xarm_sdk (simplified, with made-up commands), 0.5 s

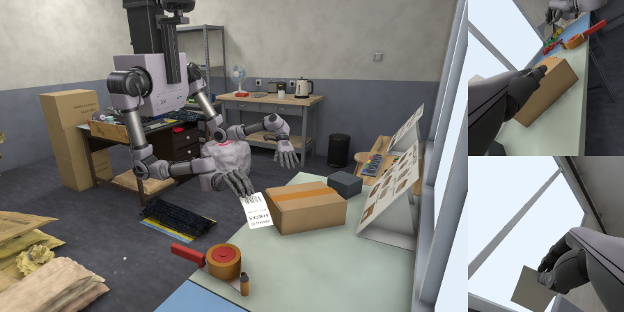R 581 -310 221, 83 -45 -33, 28 -19 94, 0, tips 15 41 124, 21 53 125, 5 53 125, -11 49 121, -29 49 109. L 556 167 111, 11 -25 -96, -41 87 -27, 29, tips 55 -104 75, 30 -143 97, 5 -154 102, -20 -141 102, -45 -123 84. Base. Camera 884 -1051 646, -40 85 -35, 91 42 -3
right.set_servo_cartesian([581.0, -309.5, 220.6, 109.3, -1.7, 61.1])
right.set_gripper_position(0)
right.move_thumb(15.0, 41.2, 123.8)
right.move_index(20.9, 52.6, 124.7)
right.move_middle(5.0, 52.5, 125.2)
right.move_ring(-10.9, 48.8, 121.0)
right.move_little(-28.6, 49.5, 109.3)
left.set_servo_cartesian([555.5, 167.2, 110.7, -164.2, 0.0, -155.1])
left.set_gripper_position(260)
left.move_thumb(55.2, -104.0, 74.6)
left.move_index(30.3, -143.3, 96.9)
left.move_middle(5.0, -153.5, 102.1)
left.move_ring(-19.7, -141.4, 101.8)
left.move_little(-44.5, -123.2, 84.3)
base.move(0.0, 0.0, 0.0)

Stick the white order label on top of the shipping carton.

right.set_servo_cartesian([648.5, -199.4, 213.4, 112.3, 3.8, 90.8])
right.set_gripper_position(1)
right.move_thumb(15.8, 48.7, 120.5)
right.move_index(20.9, 47.2, 122.5)
right.move_middle(5.0, 49.2, 123.6)
right.move_ring(-11.0, 48.4, 121.3)
right.move_little(-28.4, 49.5, 109.3)
left.set_servo_cartesian([629.5, 166.3, 132.8, -163.6, 0.1, -155.1])
left.set_gripper_position(259)
left.move_thumb(54.8, -104.4, 74.8)
left.move_index(30.1, -143.0, 97.2)
left.move_middle(5.0, -152.6, 102.8)
left.move_ring(-19.7, -144.5, 97.7)
left.move_little(-44.2, -123.7, 84.1)
base.move(-0.1, 0.0, 0.0)
